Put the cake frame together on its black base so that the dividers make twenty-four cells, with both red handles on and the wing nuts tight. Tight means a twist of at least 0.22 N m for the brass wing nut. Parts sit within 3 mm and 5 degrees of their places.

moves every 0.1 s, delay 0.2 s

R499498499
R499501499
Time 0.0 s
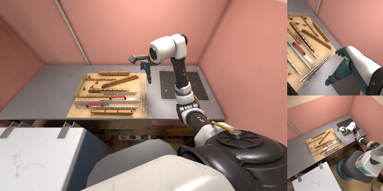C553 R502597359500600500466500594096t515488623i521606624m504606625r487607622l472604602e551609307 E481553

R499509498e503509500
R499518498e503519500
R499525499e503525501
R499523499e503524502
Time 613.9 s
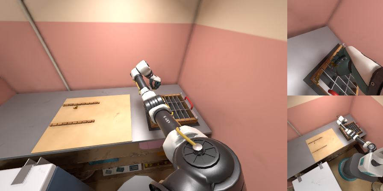C540 R523621422501600496593500538008t515535624i524555625m506559626r490543556l478542551e510589333 E455538

B513463445
B511471456
B507481472
B503491487
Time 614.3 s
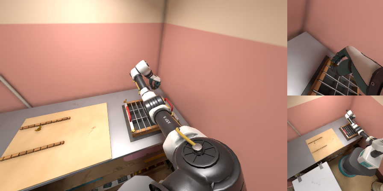C540 R522621421501600496593500538008t515534624i524555626m506559626r490543556l478542551e511590333 E455538

hold
hold
hold
hold
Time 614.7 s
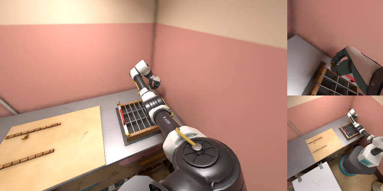C540 R521620421501600496592500538008t515534624i524555626m506559626r490543556l478542551e513590335 E455538

hold
hold
hold
hold
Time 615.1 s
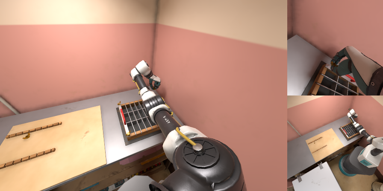C540 R522621422501600496593500538008t515534624i524555626m506559626r490543556l478542551e513589336 E455538

hold
hold
R504506498500501500500
R507515498
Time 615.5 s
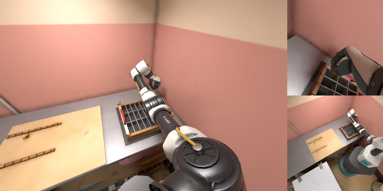C540 R522621422501600496593500538008t515534624i524555626m506559626r490543556l478542551e513589336 E455538

R506521498501501499500
R502520498
R500513498
hold
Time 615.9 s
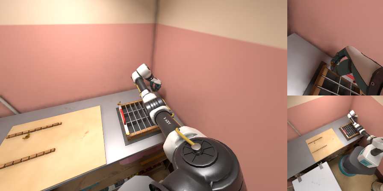C540 R524628422502600497593499537008t515534624i524555626m506559626r490543556l478542551e514591335 E455538

hold
hold
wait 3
R502500497501500500500
R504503496503500500500
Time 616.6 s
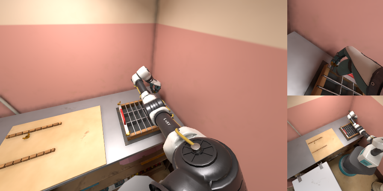C540 R524630422502600497593499537008t515534624i524555626m506559626r490543556l478542551e514593334 E455538

R505506495503500500500
R505505496503500500500
R502503497
hold
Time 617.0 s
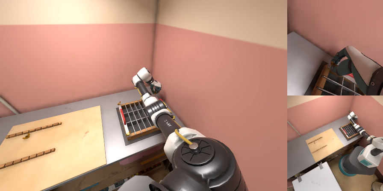C540 R525632421502600500593498537008t515534624i524555626m506559626r490543556l478542551e518597332 E455538

hold
R500498498
hold
hold
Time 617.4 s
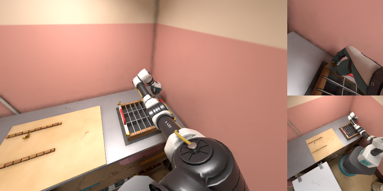C540 R526633421502600501593497537008t515534624i524555626m506559626r490543556l478542551e518598332 E455538

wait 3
R500499498
R500500498
hold
R500499497
R501499497
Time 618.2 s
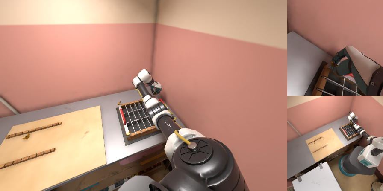C540 R526634421502600501593497537008t515534624i524555626m506559626r490543556l478542551e518598332 E455538

hold
R501499499
R501499499
R501499499
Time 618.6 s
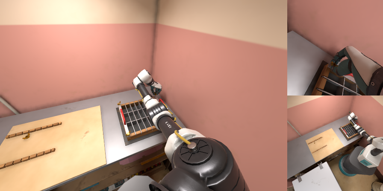C540 R526634421502600501593497537008t515534624i524555626m506559626r490543556l478542551e519598332 E455538

R500500499
R499501498
R499503497
R500503497
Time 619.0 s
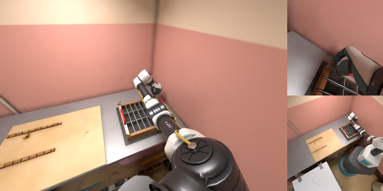C540 R526635421502600501593498537008t515534624i524555626m506558626r490543556l478542551e518598332 E455538

R500503498
hold
R501499498
hold
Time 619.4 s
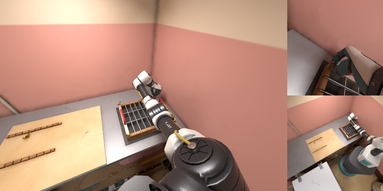C540 R526637421502600501593498537008t515534624i524555626m506559626r490543556l478542551e518598332 E455538

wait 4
Rt499506498i500498499m500495498
Rt499500500i500499500m500499500
Rt500498500i500502500m500502500
Rt500496500i500505500m500504500
Rt500491500i500514500m500511500r500499502l500499501
Rt500490499i500515499m500509499r500497503l501497503
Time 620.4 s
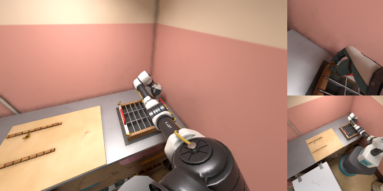C540 R526637421502600501593498537011t515532625i524555626m506559626r490543556l478542551e518598332 E455538

Rt500496500i500508500m500505500r500498506l500499504
Rr500499504l500499503
R499493498t500502500i500499500l500501504
R499485498i500499500r500500502l501499504
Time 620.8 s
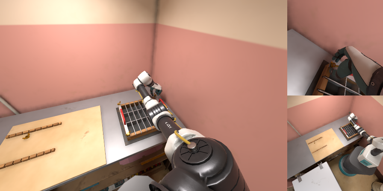C540 R526637421502600501593497537032t515523624i524570625m506569625r490540559l478540554e518599332 E455538

R500470499l501499504
R501455499r500500502
R501456498r500500502
R500474498r500500502
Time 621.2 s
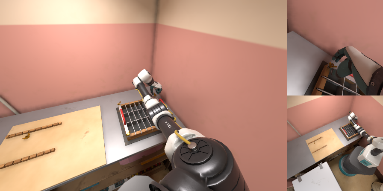C540 R526632421502600501593497537029t515525624i524569626m506569626r490540563l479539558e518597332 E455538

Rr500500502
hold
hold
hold
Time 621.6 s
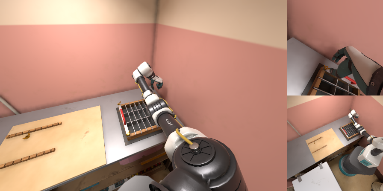C540 R526621421502600501593498537029t515525624i524569626m506569626r490540565l479539560e518594334 E455538

hold
B501501503
B503504512
B507508525
B510512539
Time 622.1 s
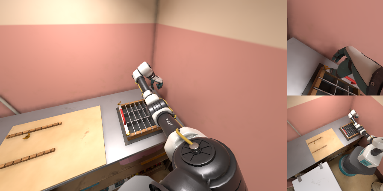C540 R526621421502600501593498537029t515525624i524569626m506569626r490540566l479539560e518594334 E455538

B513516550
B516519560
B518522568
B519524573
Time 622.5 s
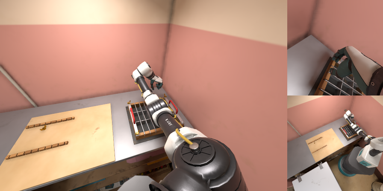C540 R525621421502600501593498537029t515525624i524569626m506569626r490540566l479539560e517594334 E454538

B519525577
B519525578
B519524575
B518522569
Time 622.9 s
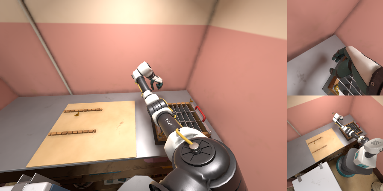C540 R526621421502600501593498537029t515525624i524569626m506569626r490540566l479539560e518594334 E455538

B516520563
B513517552
B511513542
B508509529
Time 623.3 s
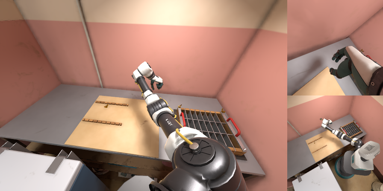C540 R526621421503600501593497537029t515525624i524569626m506569626r490540566l479539560e519594334 E455538

B504505516
hold
hold
hold
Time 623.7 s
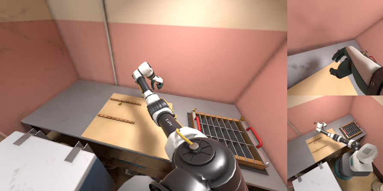C540 R527621421503600501593497537029t515525624i524569626m506569626r490540566l479539560e520594334 E455538

hold
hold
hold
hold
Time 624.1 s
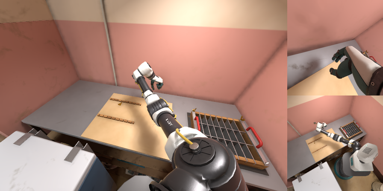C540 R526621421502600501593498537029t515525624i524569626m506569626r490540566l479539560e518594334 E455538

hold
hold
R491498496500492500500
R482498494500484500500
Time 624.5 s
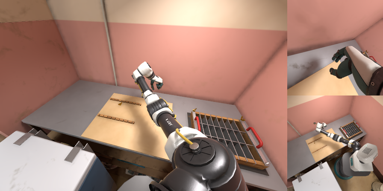C540 R526621421502600501593497537029t515525624i524569626m506569626r490540566l479539560e518594334 E455538

R477498493500480500500
R478498494500480500500
R478498494500480501500
R478498493500480501500
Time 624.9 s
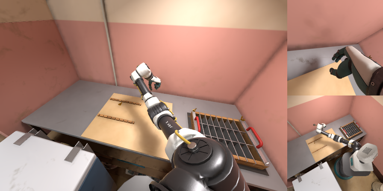C540 R520621420502600501585497553029t515525624i524569626m506569626r490540566l479539560e520599332 E455538

R477498493500480500500
R477498494500480500500
R477498494500480500500
R478498494500481500500
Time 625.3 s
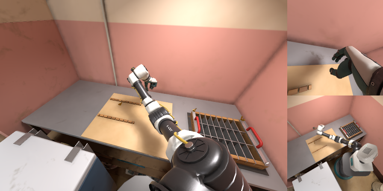C540 R511621418502600502567498574029t515525624i524569626m506569626r490540566l479539560e521604328 E455538

R478498494500481501500
R478498494500480501500
R478498494500480500500
R478498494500480500500
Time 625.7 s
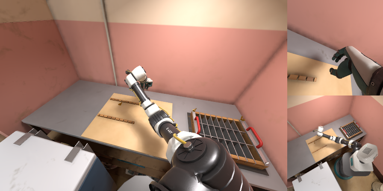C540 R502621416501600502544498590029t515525624i524569626m506569626r490540566l479539560e522607326 E455538

R478498494500480500500
R478498493499480501500
R478498494499481501500
R478498494500480500500
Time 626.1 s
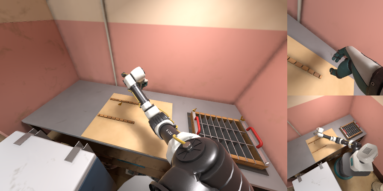C540 R493621414501600502516498599029t515525624i524569626m506569626r490540566l479539560e522609325 E455538

R478498494500480500500
R478498493500480500500
R478498494500481501500
R478498494500480501500
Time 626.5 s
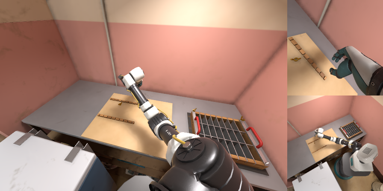C540 R484621412501600501488499599029t515525624i524569626m506569626r490540566l479539560e521609324 E455538

R478498494500480500500
R478498494500480500500
R478498494500481500500
R478498494500481500500
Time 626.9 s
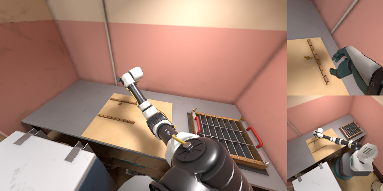C540 R474621410500600501460499592029t515525624i524569626m506569626r490540566l479539560e518609324 E455538

R478498494500480500500
R478498493500480500500
R478498494500481501500
R478502494500481501500
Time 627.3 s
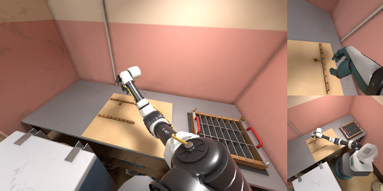C540 R465621408500600501437500577029t515525624i524569626m506569626r490540566l479539560e514606326 E455538

R481511494500483500500
R485522495500487500500
R492529497500493500500
R498533498
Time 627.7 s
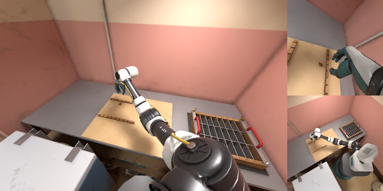C540 R457623406500600500418500558029t515525624i524569626m506569626r490540566l479539560e509603327 E455538

R501533498
R501531498
R500520498500500500500
hold
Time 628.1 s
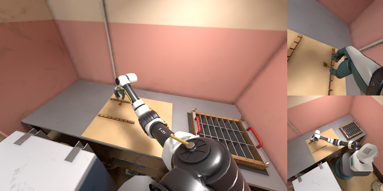C540 R455637406500600500415500552029t515525624i524569626m506569626r490540566l479539560e509606324 E455538

hold
hold
hold
hold
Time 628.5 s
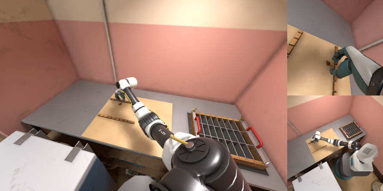C540 R455642406500600500415500552029t515525624i524569626m506569626r490540566l479539560e509607323 E455538

hold
hold
hold
R500498499
hold
R499498499
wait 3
R496502498500499500500
R493506496500498500500
R492508496
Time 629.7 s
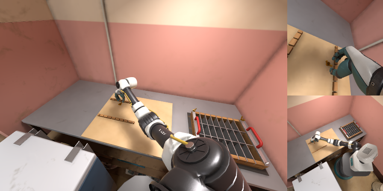C540 R454642406500600500415500552029t515525624i524569626m506569626r490540566l479539560e509607323 E455538

R494509497501499500500
R497509498
R500509498
R501509498
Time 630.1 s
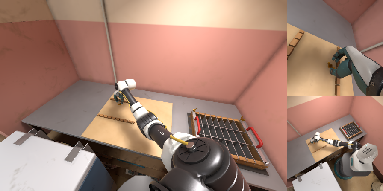C540 R452646405500600500414500551029t515525624i524569626m506569626r490540566l479539560e506607323 E455538

R500508498
R500505499
R500500499
hold
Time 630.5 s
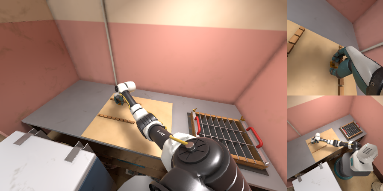C540 R452651405500600500414500551029t515525624i524569626m506569626r490540566l479539560e506608322 E455538

Rt500504500i500494500m500494500
hold
Rt500504500i500493499m500494499
Rt500504500i500493499m500494499
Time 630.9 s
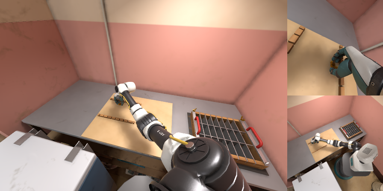C540 R452651405500600501414500551022t515528624i524564626m506564626r490540566l479539560e506608322 E455538

Rt500504500m500495500
Rt500504500i500496500m500496500
Rt500504500i500496500m500496500
Rt499500500i500501500m500495500
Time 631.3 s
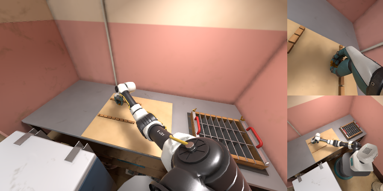C540 R452651405500600500414500551013t515531624i524558625m506559625r490540566l479539560e506608322 E455538

Rm500498500
Rt500506498i499498499m500499499
Rt501511497i499495499m500498498r500500497l500500498
Rt501507499i499496500m500499499l501500497
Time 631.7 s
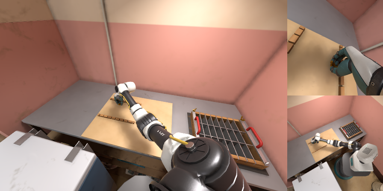C540 R452651405500600500414500551012t515531625i524558625m506556626r490540566l479539560e506608322 E455538

Rt500506499m500498499r500500497
Rt500507498m500497498r500500497l501501497
Rt501509497i499496498r500500497
Rr500500497l500500498
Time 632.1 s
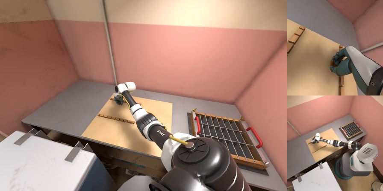C540 R452651405500600501414500551010t515533625i524557626m506557625r490540562l479539556e506608322 E455538

Ri499495498m500496499r500500497l500500498
Rl500500498
R500494498r500501498l500501498
R500487498t501509498
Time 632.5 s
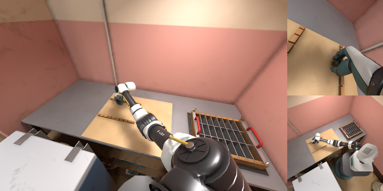C540 R452651405500600500414500551009t515533624i524557625m506557625r490540559l479539554e506608322 E455538

R500477499r499501499l500501499
R500468499r499501499l500501499
R500460499
R500455498
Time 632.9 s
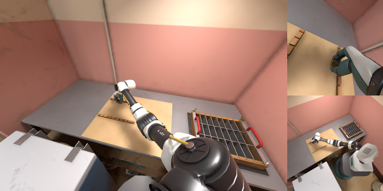C540 R452646405500600501414500551009t515533624i524557625m507557625r490541557l478541552e507607322 E455538

R500453498r500501499l500501499
R500453499
R500461499
R500479498
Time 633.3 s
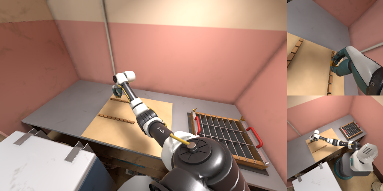C540 R452628405500600501414500551009t515533624i524557625m507557625r490542556l478542551e506604325 E455538

R500494498499499500500
hold
hold
hold
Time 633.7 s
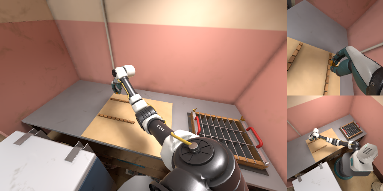C540 R452621405500600500413500550009t515533624i524557625m507557625r490542556l478542551e505600327 E455538

B498501494
B494503484
B489505471
B484507460
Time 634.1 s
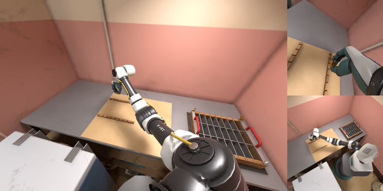C540 R452621405500600500413500550009t515533624i524557625m507557625r490542556l478542551e506600326 E455538

B480508450
B477510441
B475512433
B473514427
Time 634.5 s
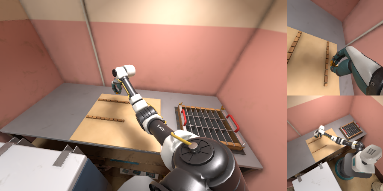C540 R452621404500600500413500550009t515533624i524557625m507557625r490542556l478542551e503601328 E455538

B471514423
B470514421
B470515420
B471515422
